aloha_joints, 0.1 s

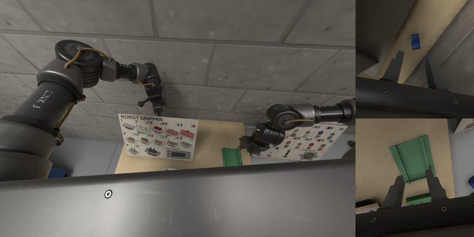R joints 77 63 -121 133 -60 -32 -14, 282 -371 152, 0 0 -100, -22 -97 0, 40. L joints 88 4 -123 77 -57 5 85, 546 89 160, 0 1 -100, 98 18 0, 40. Torso joints 916. Base. Camera 117 -5 795, 51 -3 -86, -6 -100 0
[1.533, 0.071, -2.155, 1.339, -0.997, 0.092, 1.490, 0.36, 1.339, 1.094, -2.103, 2.313, -1.053, -0.558, -0.246, 0.36, 0.916, 0.000, 0.000, 0.000]

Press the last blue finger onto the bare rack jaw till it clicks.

[1.466, 0.060, -2.165, 1.267, -0.965, 0.073, 1.480, 0.36, 1.339, 1.094, -2.103, 2.313, -1.053, -0.558, -0.246, 0.36, 0.916, 0.000, 0.000, 0.000]
